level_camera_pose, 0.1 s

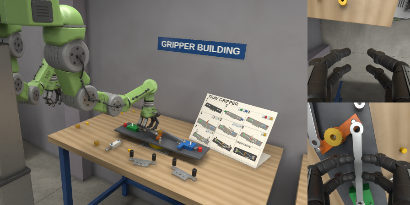R -6 600 1279, 2 100 -2, -73 0 -68, 10, tips 19 -14 130, 18 12 130, -18 12 130, -18 -14 130. L -603 525 1475, 0 100 0, -47 0 -88, 30, tips 19 23 146, 18 -23 146, -18 -23 146, -18 23 147. Base. Camera 1534, 1 32 95, 100 -4 0
R498650570502600498427500432010t500500500i500500500m500500500r500500500 L349631619500600500453500412030t500500500i500500500m500500500r500500500 B500500500

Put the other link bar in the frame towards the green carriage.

R498651570501600499427500432000t500503499i500497499m500497499r500504498 L349631619500600500453500412029r500499500
